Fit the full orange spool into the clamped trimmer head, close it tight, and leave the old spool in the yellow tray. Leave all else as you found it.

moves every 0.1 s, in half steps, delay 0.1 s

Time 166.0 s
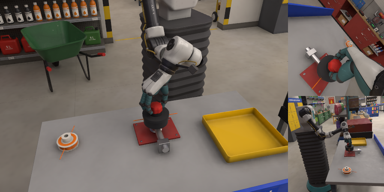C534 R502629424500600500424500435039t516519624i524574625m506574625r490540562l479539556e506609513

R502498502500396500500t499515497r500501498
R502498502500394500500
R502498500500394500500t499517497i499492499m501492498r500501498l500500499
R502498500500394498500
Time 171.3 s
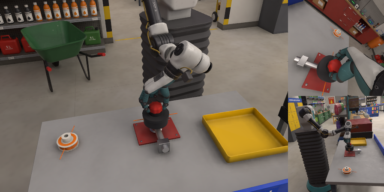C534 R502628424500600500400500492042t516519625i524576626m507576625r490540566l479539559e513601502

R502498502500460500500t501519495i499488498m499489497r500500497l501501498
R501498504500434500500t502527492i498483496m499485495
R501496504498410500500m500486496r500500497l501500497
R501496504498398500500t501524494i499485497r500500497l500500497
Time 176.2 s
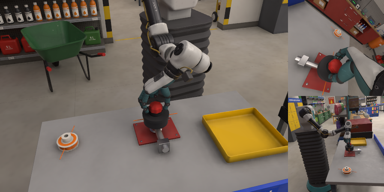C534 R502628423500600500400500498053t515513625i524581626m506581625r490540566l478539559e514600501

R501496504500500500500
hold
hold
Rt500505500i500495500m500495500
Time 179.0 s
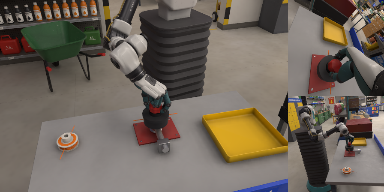C534 R502628423499600500599501488038t515520624i524572625m505573625r490542556l478542551e468593498

R503496505500398498500
R503496505500436500500
R503496505502472502500
hold
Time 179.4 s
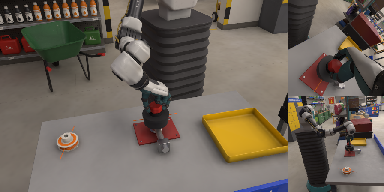C534 R502628423501600500590499543038t515519624i525572626m505573625r490543556l478542551e479588488

hold
R503496505500502500500t500522495i498489498m501489497
R503496505500504502500t500508499i499496499m500496499
R503496505500508502500t500499500i500501500m500501500
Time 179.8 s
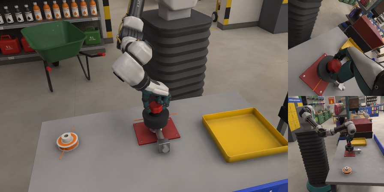C534 R502628423501600500590499544038t515519624i525572626m505573626r490543556l478542551e479588488

R503496505500516502500t500497500i500503500m500504500
R502498502500550500500t501496500i500506500m500506500
R500498502500586500500t501495500i499509500m500507500r500498504l500498504
R497498504500606500500i499506500m501505500r500499504l500499503
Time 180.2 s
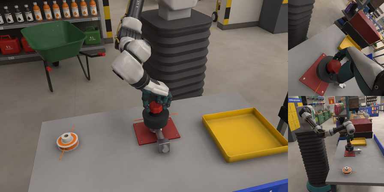C534 R502628423500600501598500521047t515515625i525576626m505577626r490543556l478542551e471592495

R499496504498610500500t500499500m501502500r500498507l501498506
R501496504498610500500l500500503
R504496503498610500500r500500504l500500503
R506498501498610500500r500500502l500500502
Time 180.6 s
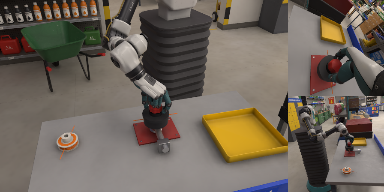C534 R502628424500600501584501446053t515512625i524581626m506580626r490540563l478540556e461598511

R504498501500610500500r500500502
R502498500500610500500
R502498500500612502500r500500501l501500501
R502498500499610504500
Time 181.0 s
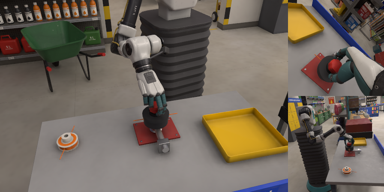C534 R502628424501600501523500403053t515513625i524581626m506580626r490541565l478540558e478609519

R502498502500610502500
R502496502500610502500l500499501
R502496502502610502500
R502496500502610502500
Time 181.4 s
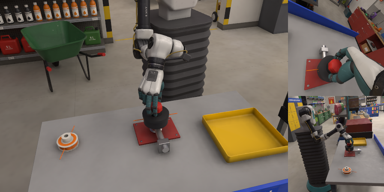C534 R502628424502600500448500415053t515513625i524581626m506580626r490541566l479539559e501610516

R502498500502612502500
R502498502502610502500
R502496502502604502500
R502494502502566502500
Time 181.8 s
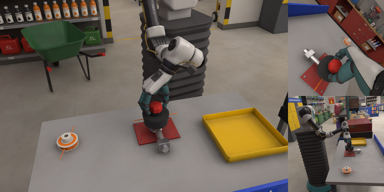C534 R502628424501600500403501476053t515513625i524581626m506580626r490541566l478539560e513602504

R501494504502526502500
R501496504500504500500
hold
hold
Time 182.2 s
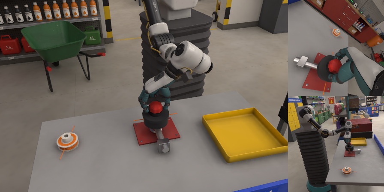C534 R502628424500600500400500496053t515513625i524581626m506580626r490541566l478539560e514600501

R500496502t500505500i500495500m500495500
R500496502500498500500
Rt500505500i500495500m500495500
R502498502500496500500t500504500i500494500m500495500
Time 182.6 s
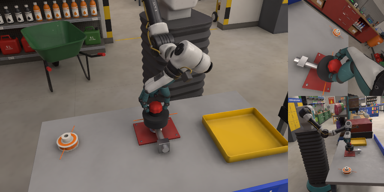C534 R502628424500600500400500496045t516517625i524576626m506576626r490541566l478539560e514600501

R502498502500494500500t499504500i500494500m500499500
R504496503500490500500t499504500i500499500
R504496503500476500500t500506499i499496499m500496499
R504498503500460500500t501516497i499491498m500490497r500500498l500501498
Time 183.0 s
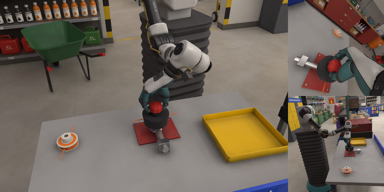C534 R502628424500600500400500490041t515519625i524575626m506576626r490541566l478539560e513601503

R501498504500434500500t502525493i498484496m500485495r500500497l501500497
R502496502498410500500t502527492i498484496m500485495l501501497
R502496502498398500500t502528492i498483496m499484495r500500497l501501498
R502496502498394500500r500500497l501500498
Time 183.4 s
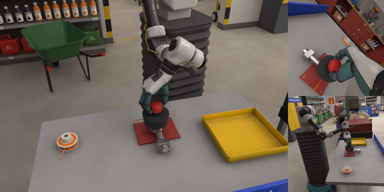C534 R502628424500600500418500442038t516521624i523574625m506574625r490540563l479540557e506609513

R502496502500396500500l500500498
R502496502500394500500r500500497l500500498
R502496502500396500500
R502496502498394500500r500501497l500501498
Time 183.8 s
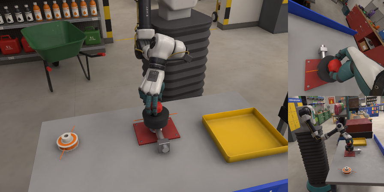C534 R502628423500600501479501402037t516521624i523573625m505573625r490540560l479540554e487611519

R502496502498394500500
R502496502500394500500
R502496502500398498500i499484496r500501498l500501498
R502496502500396498500
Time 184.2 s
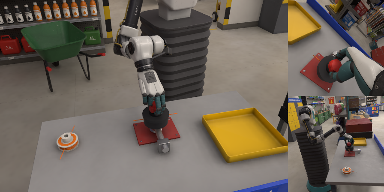C534 R502628424499600500551500414037t516521625i523573625m505573625r490541557l478541552e465603515

R502496502500396498500
R502496502500394500500
R502496502500394500500t501528491r499501500
R502496502500396498500
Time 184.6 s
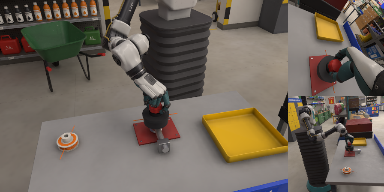C534 R502628424499600500596501471037t516521625i524573625m505573625r490542556l478542551e464594502

R502496502500396498500
R502496502500402500500
R504494503500434500500
hold
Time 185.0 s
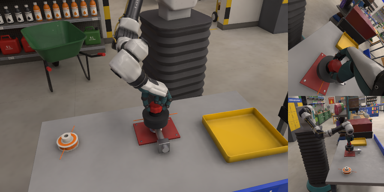C534 R502628424500600500592500540037t515520624i524573625m505573625r490543556l478542551e479588488

hold
hold
Rt500515497i499492499m500493498
R502496502500504502500t501500500i500499500m500499500
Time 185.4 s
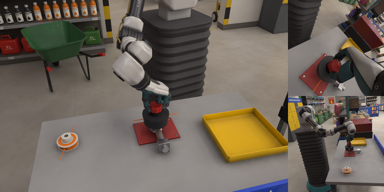C534 R502628424501600500590500544037t515520624i524572625m505573625r490543556l478542551e479588488

R502496502500506500500t500498500i500502500m500502500
R500496502500516500500t500496500i500504500m500504500
R500498502500550500500t500494500i500508500m500508500r500499502l500499501
R499498504500586502500m500506500r501497503l501497503
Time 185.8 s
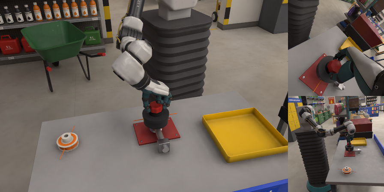C534 R502628423500600500593500535044t515516624i524575626m506576625r490543556l478542551e475590491

R499496506500606500500t500497500i500504500r500498506l500499504
R501496506500610500500m501501500r500499504l500499503
R503496505498610500500t500501500r500500503l500500506
R504496501498610500500r500500502l501499504
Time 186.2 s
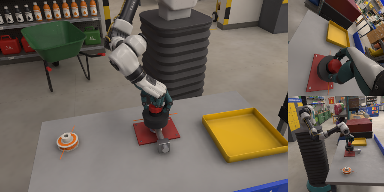C534 R502628424499600501593501464054t515512624i524581626m506581625r490540561l478540555e462597507

R504498501498610498500r500500502l501500504
R504498501498610500500r500500502
R502498500500608502500r500500502l500500501
R502498502500610502500r500500502
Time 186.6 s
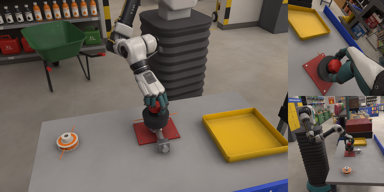C534 R502628424501600500541500409053t516513624i524581626m507581625r490540564l479539559e472607518

R502498502500612502500
R502498502502612502500
R502498500502610502500
R502498500502610502500
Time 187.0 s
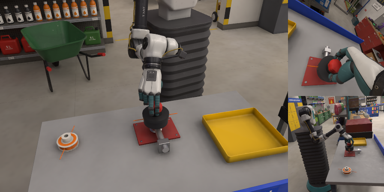C534 R502628424501600500465500406053t516513624i524581626m507581625r490540566l478539560e497611518

R504498503502610502500
R504498503502610502500
R504498503502610502500
R502496502502604502500
